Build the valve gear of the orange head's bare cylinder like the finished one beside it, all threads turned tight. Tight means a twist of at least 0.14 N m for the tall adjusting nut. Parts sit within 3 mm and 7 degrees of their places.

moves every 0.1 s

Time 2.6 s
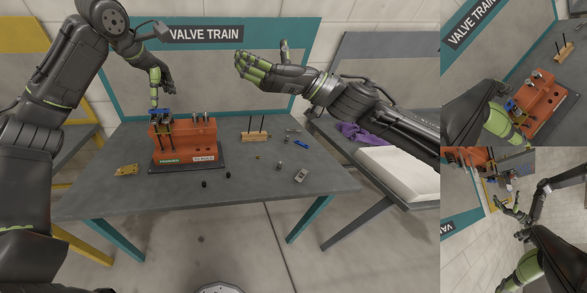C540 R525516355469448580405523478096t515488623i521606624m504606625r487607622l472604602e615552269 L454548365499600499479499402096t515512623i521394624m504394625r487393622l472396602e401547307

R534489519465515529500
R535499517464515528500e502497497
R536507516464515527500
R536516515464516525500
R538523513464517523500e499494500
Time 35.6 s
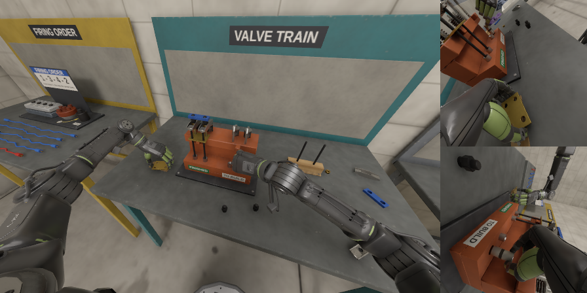C540 R520606349512551585401502512008t517531624i516562625m506545563r490543556l478542550e600600268 L428631366501600499400501507070t515494624i521410625m504410625r487410622l472413609e395580299

R501503499
R501502499
hold
hold
hold
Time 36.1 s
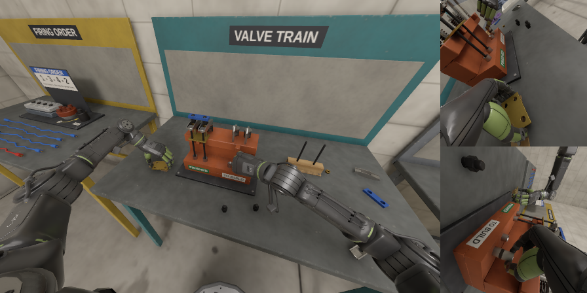C540 R520608349512551585401502512008t517531624i516562625m506545563r490543556l478542550e600600267 L428631366501600499400501507070t515494624i521410625m504410625r487410622l472413609e395580299

R501504498 L501499499
R501510498
R501515499
R500515499t499511497
R500511499
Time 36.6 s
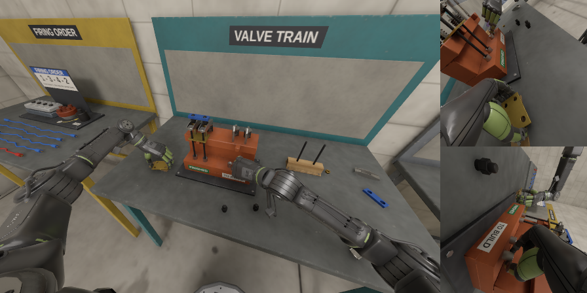C540 R520614349511551585401502512007t516531624i516562625m506545563r490543556l478542550e599603265 L428631366501600499400501507070t515494624i521410625m504410625r487410622l472413609e396580299

R501506499
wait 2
R501499499
hold
Rt501508498i501492498 L501498499
Rt500503499i500497499 L501496499
R501498499t500499500i500501500 L501493499
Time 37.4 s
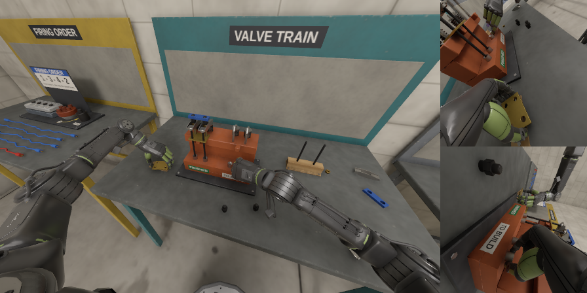C540 R520615349511551585401502512008t516531624i516563625m506545563r490543556l478542550e599604264 L428631367501600499400501507070t515494624i521410625m504410625r487410622l472413609e396580299

R501496499t500497500i500503500 L501487499
R501493499t500495500i500505500 L502482497
R500488498t500492500i500508500m500498503r500498504l500498504 L511476489500501500500
R499484495t500494500i500506500m500499507r500499504l500499503 L520473480500502500500
R496480484m500498508r500498507l501498506 L528471474500503500500
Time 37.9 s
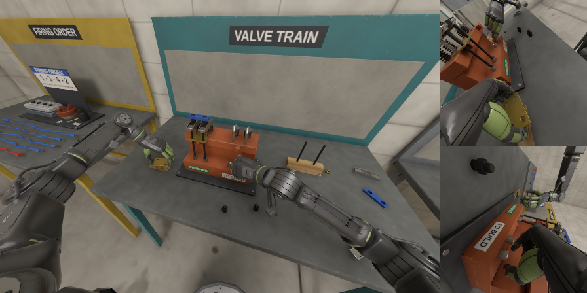C540 R520611348512551585401502512019t516523624i515571625m506543566r490541559l478541553e600602265 L433621362501600499400501508070t515494624i521410625m504410625r487410622l472413609e392578296

R493478473t499499500m500500506l500499502 L532470471500503500500
R495479471499501501500m500500505r500500504l501498503 L533469470500503500500
R500480476497502502500m500501503r500500502l501499503 L533469469500503500500e493491496
R511482488493503503500r500500502l501500504 L533470470500503500500
R521484499490504504500l500500502 L534470470500503499500
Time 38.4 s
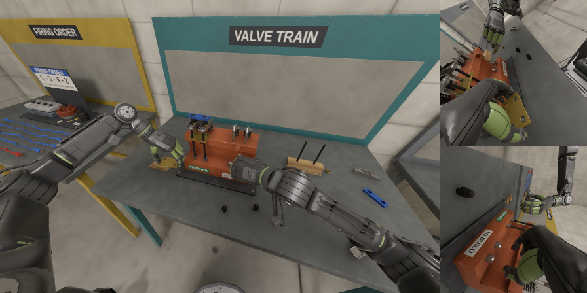C540 R519601337512555582401500515020t515522624i516572625m506543574r490541565l479539558e601600267 L450605347500600500401500514070t515494624i521410625m504410625r487410622l472413609e388574293

R531486509487506505500r500500501l500500501 L534470473500503499500
R537488516486507506500 L535470475499503500500
R539488519485507506500 L535471480499503500500t499488500i499507501r501502500
R539488519485507506500 L535472486500503499500
R539488519485507506500 L536473492500503499500
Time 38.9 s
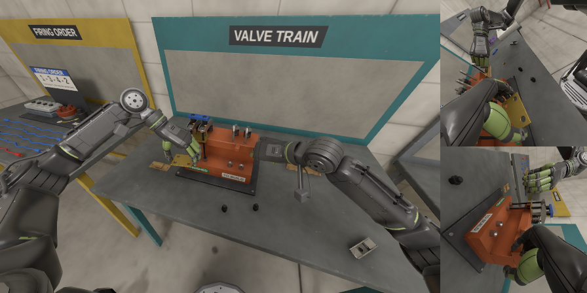C540 R538595345515576563404496528020t515522624i516572625m506543574r490541565l479539559e608589267 L468590336501600499402501519070t515494624i521410626m504410625r488410622l472413609e393572300

R539488519486508506500 L537473498500504500500
R540488519486508506500 L538474504500504500500
R540489519485507507500 L540474510500503500500e537484526
R539489519485507506500 L540475515500503500500e540482524
R538489519485507506500 L540476520500503499500
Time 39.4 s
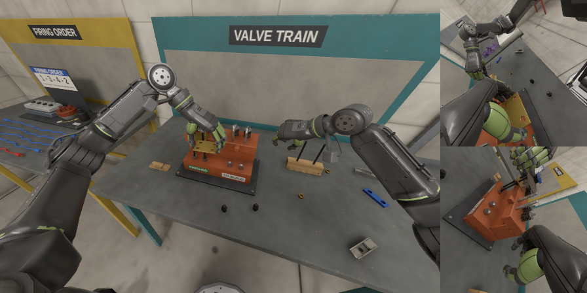C540 R559590354512592537409495542020t515522624i516572625m506543574r490541565l479539559e609579271 L489577339500600499403501526070t514494624i521410626m504410625r488410622l472413609e412565314

R539489520485508506500 L540476522500503499500
R539490520485508506500 L540476522501503500500
R538490519486507505500 L538477521501503500500
R536491518487507505500 L535480519501503500500
R531495515488506504500 L525489514
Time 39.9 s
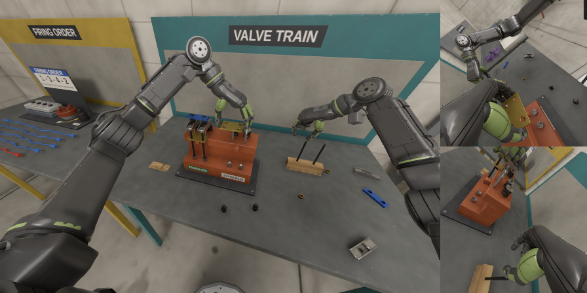C540 R579585364504599509416498555020t515522624i516572625m506544574r490541565l479539559e602566280 L510565351500600498405501531070t514494624i521410626m504410625r488410622l472413609e438553321

R525500512490505503500 L514499508
R518504509493504502500 L506506504501500499500
R509510504496503500500 L502508501t501488500i500507500r499502500
R502514500 L500507499
R500509498 L499503499
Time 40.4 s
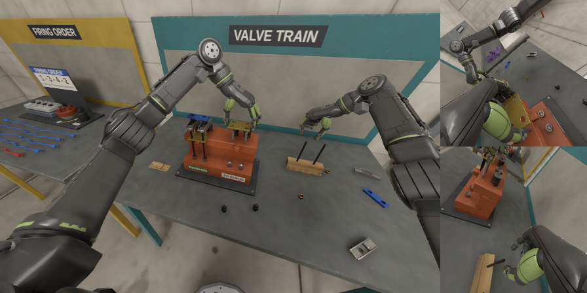C540 R588589368501600497420502560020t515522624i516572625m506544574r490541565l479539559e595558286 L515568354501600499405501532070t515494624i521410626m504410625r487410622l472413609e443553321

hold
L499499498
hold
hold
hold
hold
